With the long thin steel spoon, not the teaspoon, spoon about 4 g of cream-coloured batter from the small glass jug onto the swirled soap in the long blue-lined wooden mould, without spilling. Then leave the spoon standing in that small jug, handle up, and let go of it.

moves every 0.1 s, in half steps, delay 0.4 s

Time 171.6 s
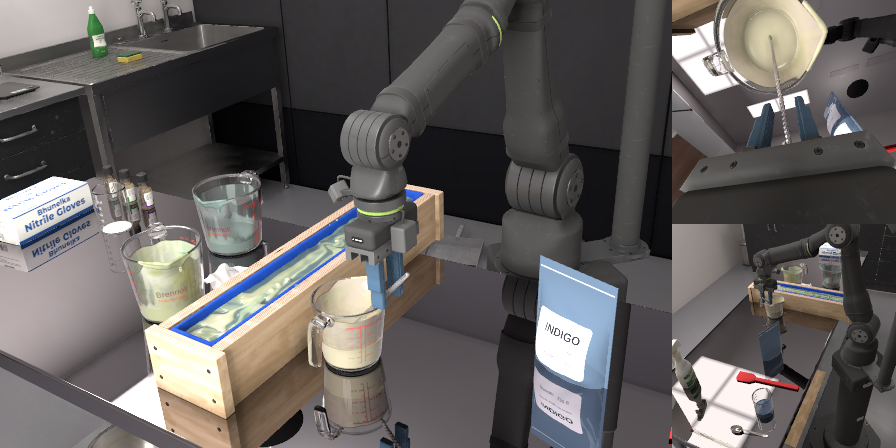C526 R511636467503600497559500581021

hold
hold
hold
R500490500496500494500
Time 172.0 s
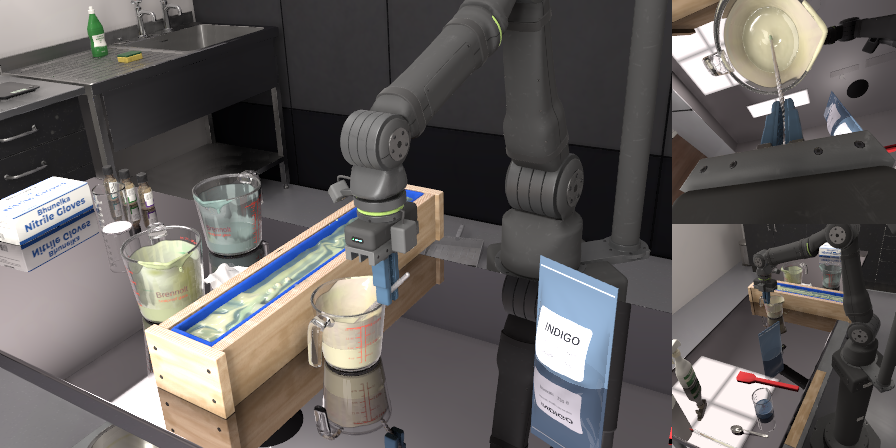C526 R511636467503600497559501581006

R500482500490500486500
R498474500483500477500
R498470500481500471500
R498474500483500475500
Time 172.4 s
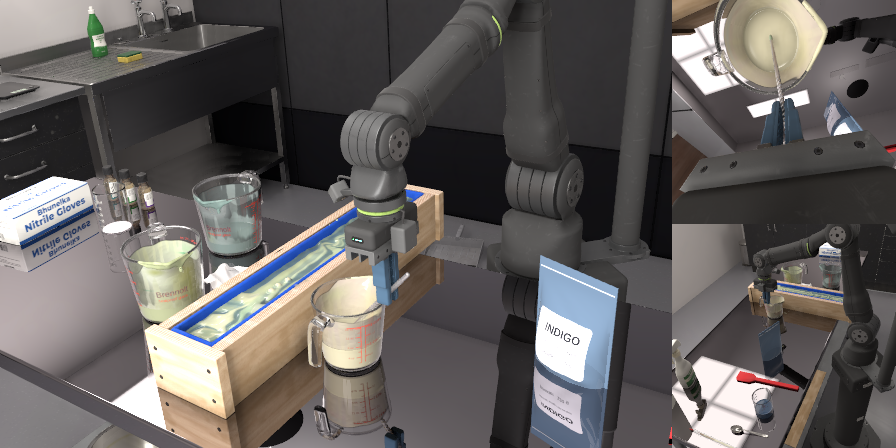C526 R511636467503600497559501581006

R498484500488500484500
R500492500494500492500
R502502498502500502500
R510520492525500533500
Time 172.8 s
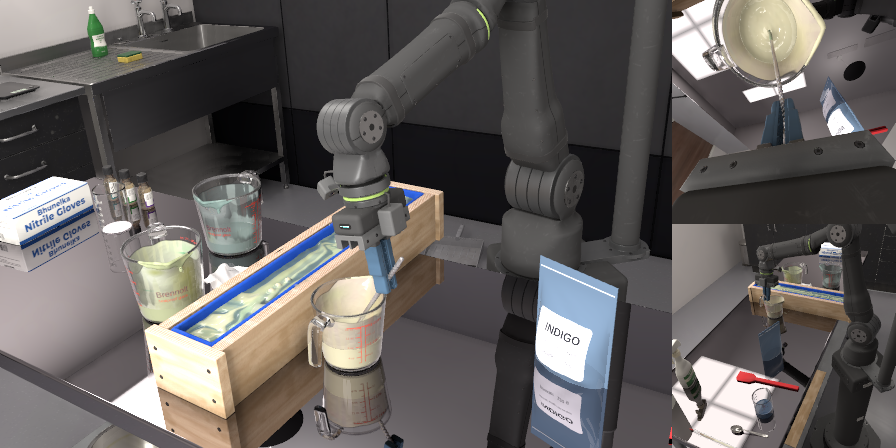C526 R510631467518598487559500581006

R521532483550500565500
R535522469562498584500
R543510463565498590500
R535522473565500592500
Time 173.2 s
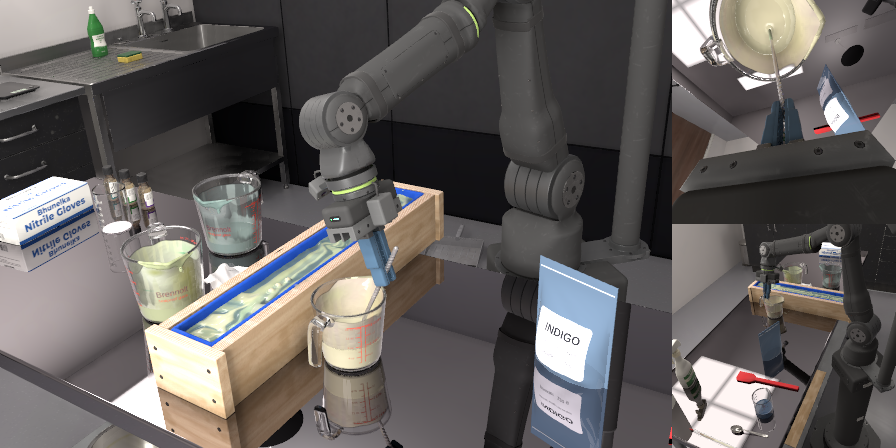C526 R510629467524596483559500581006

R520534485560500588500
R512506492536498555500
R512470492513498520500
R506470498
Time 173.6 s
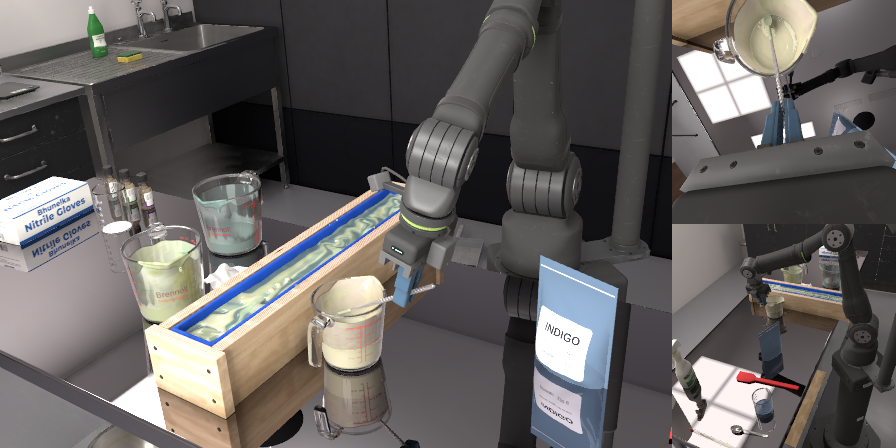C526 R517634462470593524559498581006

R502490498
hold
R500500500
hold
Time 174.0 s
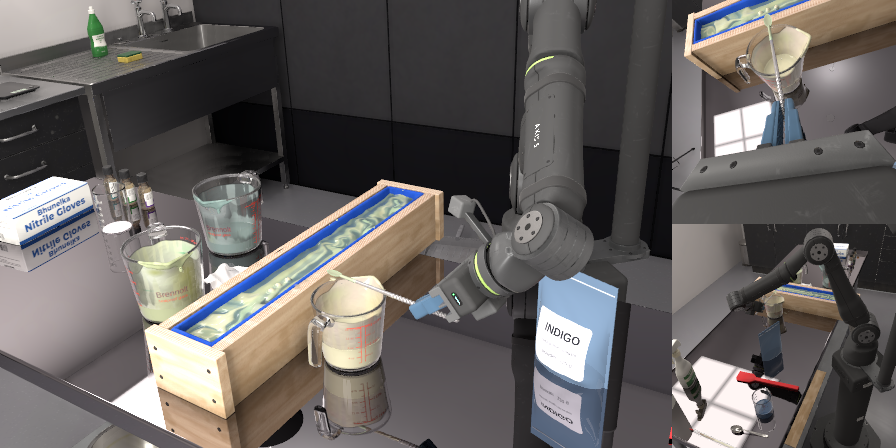C526 R520635460437563545559500581006

hold
hold
hold
hold
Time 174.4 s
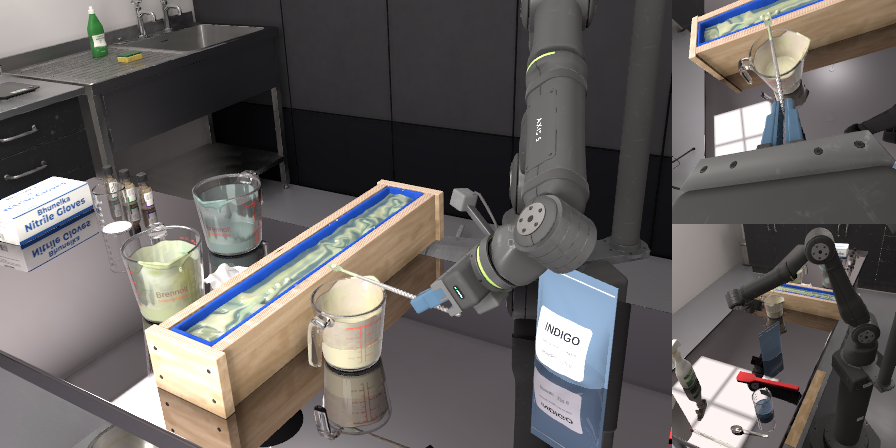C526 R521633460438563546559500581006

hold
hold
R494500504
R488500508
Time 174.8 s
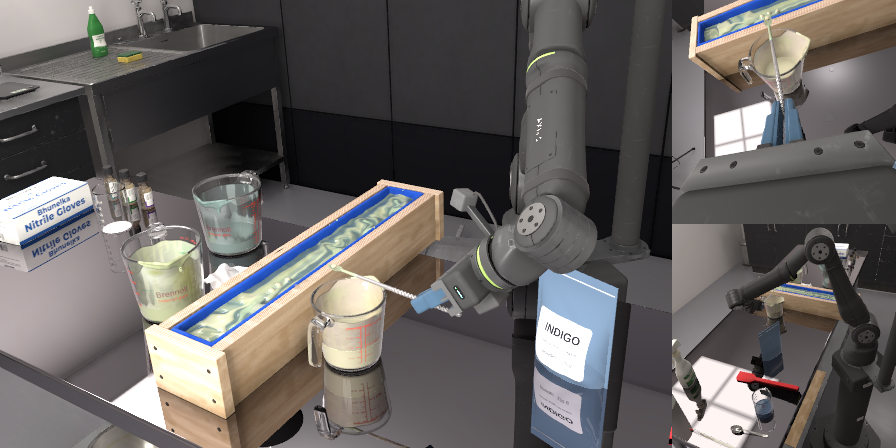C526 R521633460438563546559500581006

R478500513
R467502519
R453502527
R445502530
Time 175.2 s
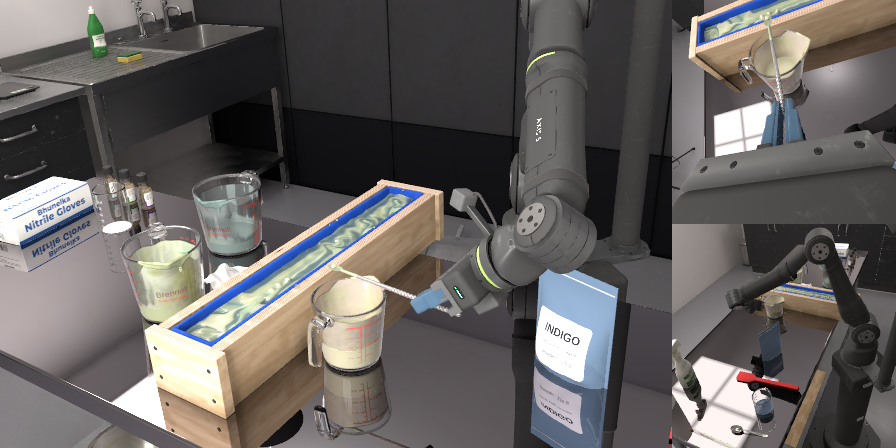C526 R520633460438563546559500581006

R441502534
R437504536
R443506532
R451504527498500498500
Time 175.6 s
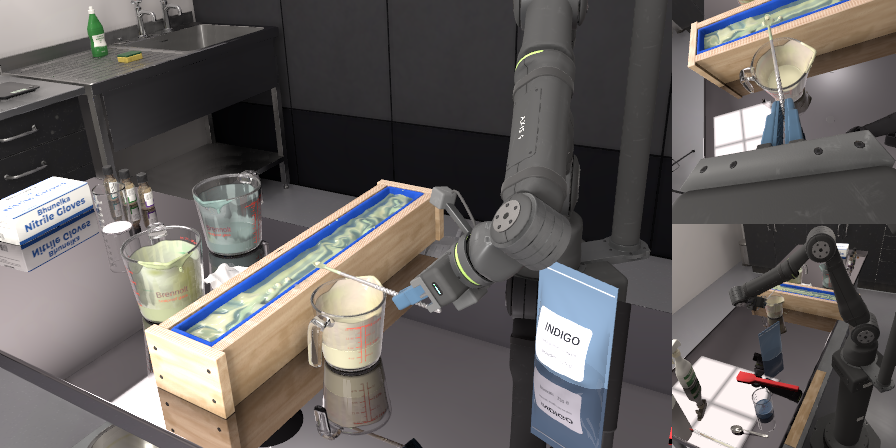C526 R513634464438563546559500581006

R463484521487500482500
R473460517473500463500
R480442515463500451500
R480440513460500445500
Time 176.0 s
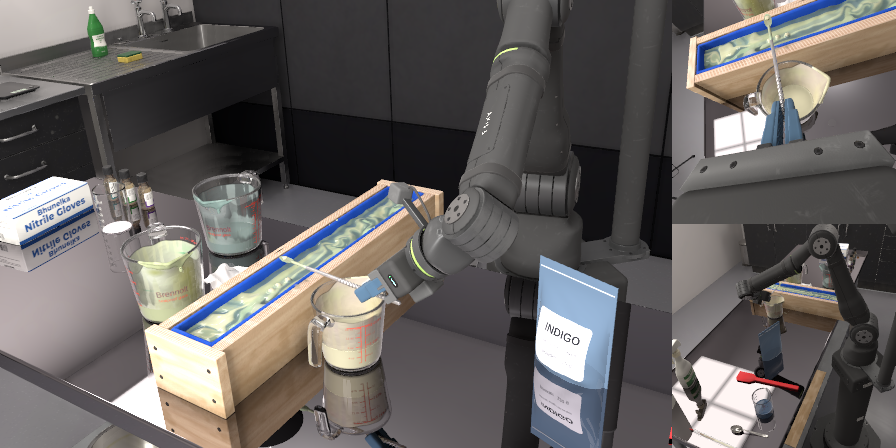C526 R501635471438564546559500581006

R473442517458500443500
R467446521458500445500
R463452525459500447500
R461458527463500451500
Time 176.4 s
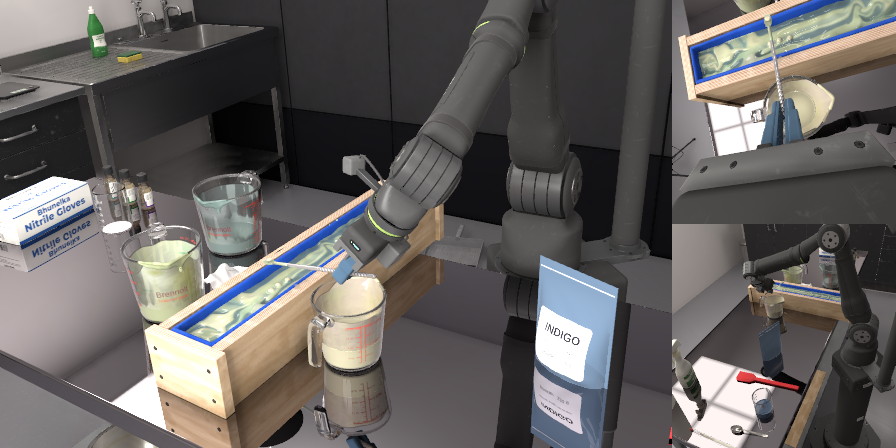C526 R494628475455583534559499581006

R471472521475500467500
R490488508490500486500
hold
hold
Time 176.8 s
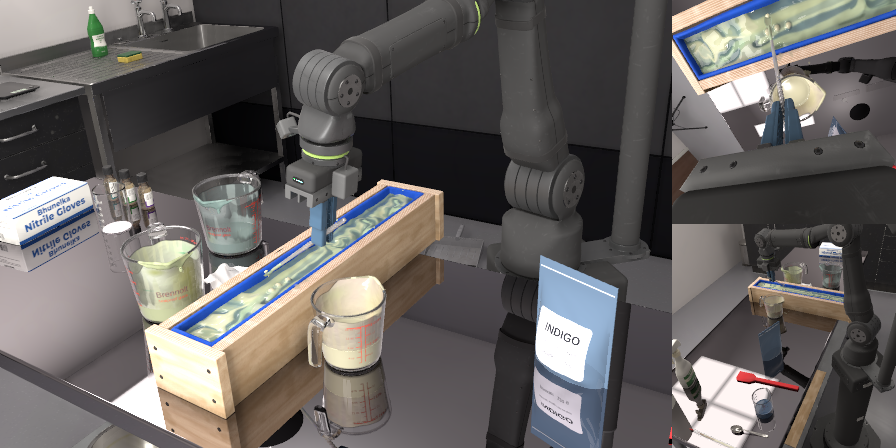C526 R488616480493600505559500581006

hold
R500500500
R504488498502500502500
R512474492502500504500
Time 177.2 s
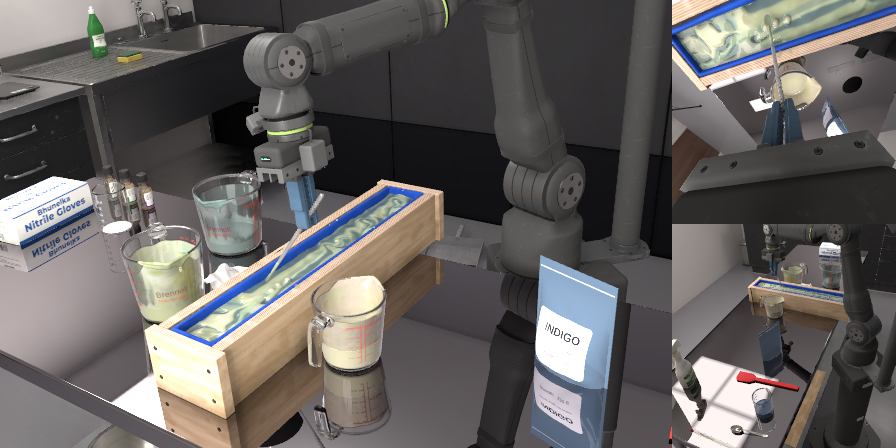C526 R484612482509599493559500581006

R537470477502500504500
R563476462502500502500
R585486450
R596496445
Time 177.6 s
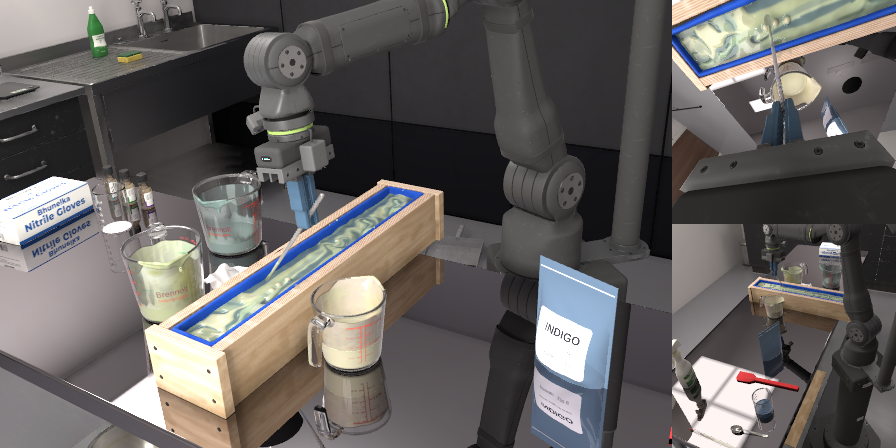C526 R484612482508599494559500581006

R596506445498500496500
R579522454494500492500
R543550475488500484500
R508574498483500477500
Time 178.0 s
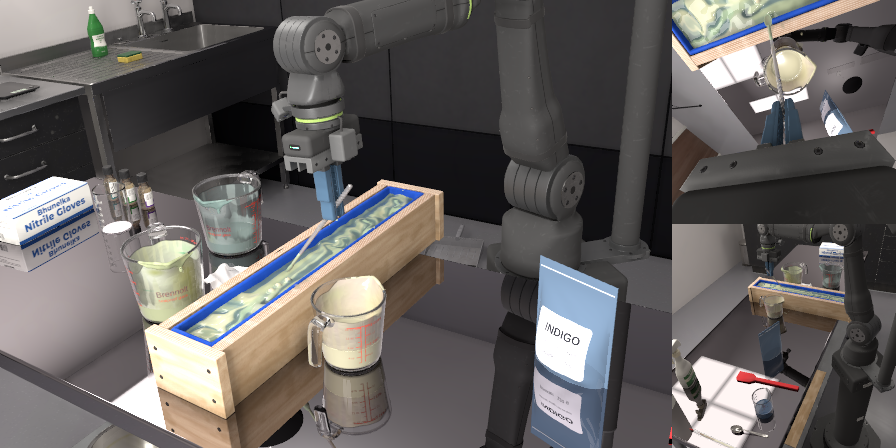C526 R496607475506600495559500581006

R488576510485500480500
R490566508488500486500
R492552504492500490500
R494534504494500494500
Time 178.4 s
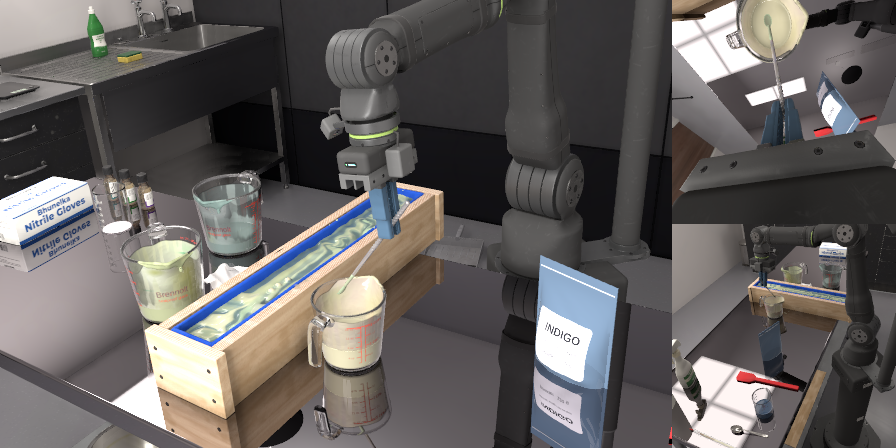C526 R513612466512599491559500581006

R498518504
R500510500504500504500
R508520492527500533500
R521532481550500565500
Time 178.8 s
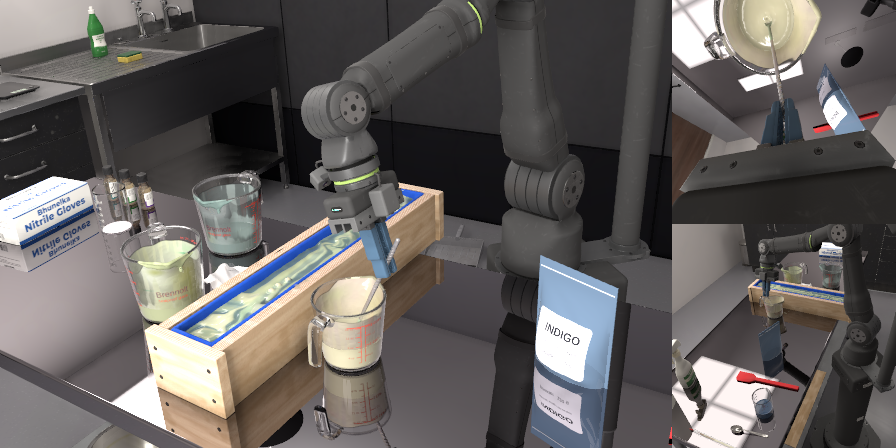C526 R511626467524595482559500581006

R537522469562500584500
R545512463565498590500
R535522473565498592500
R520532485562500588500
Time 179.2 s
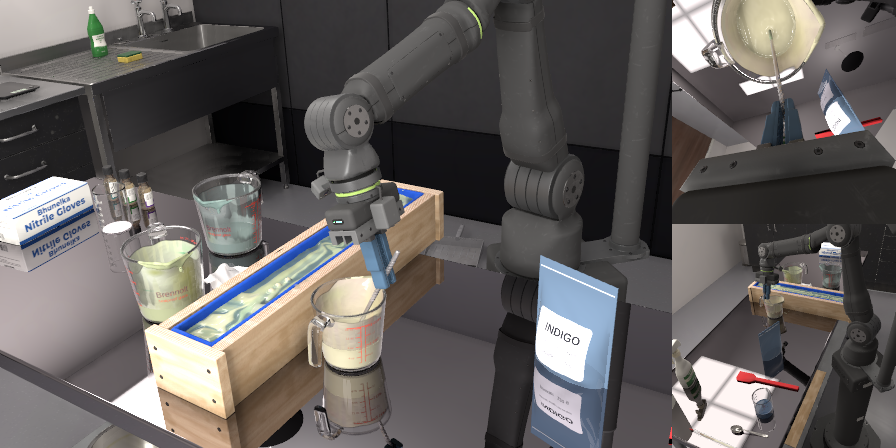C526 R511631467516598489559499581006

R512504492536500555500
R510470494
R506470498
hold
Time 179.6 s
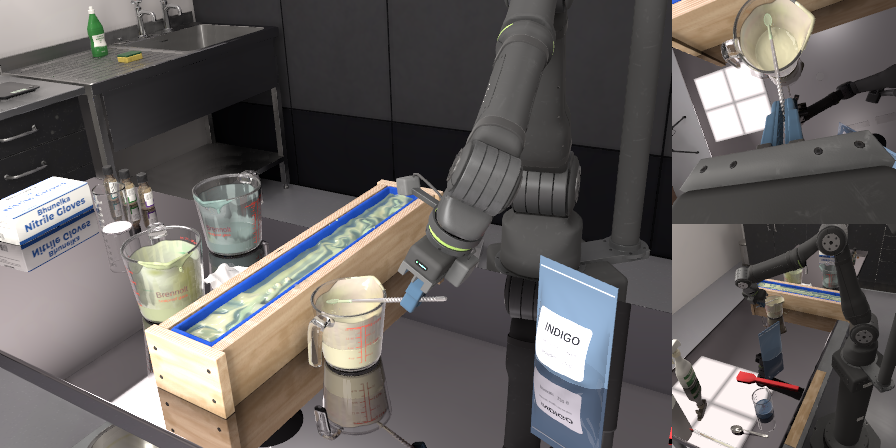C526 R519636461456583534559499581006

R500500500
hold
hold
hold
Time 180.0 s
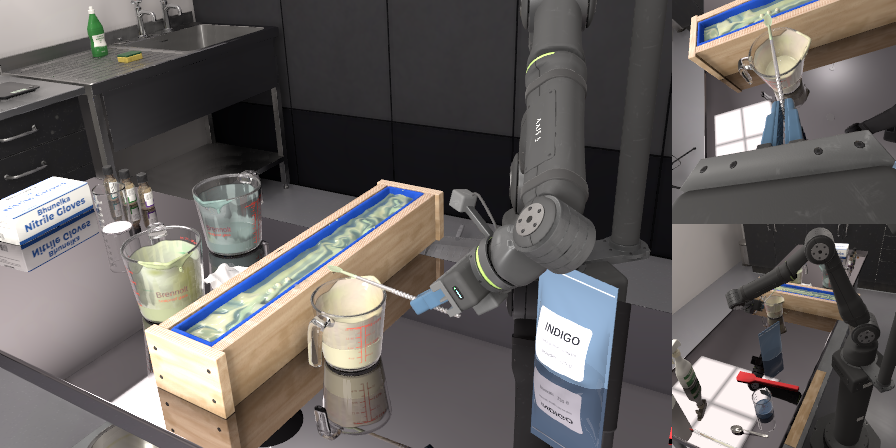C526 R521633460438564546559500581006

hold
hold
hold
hold
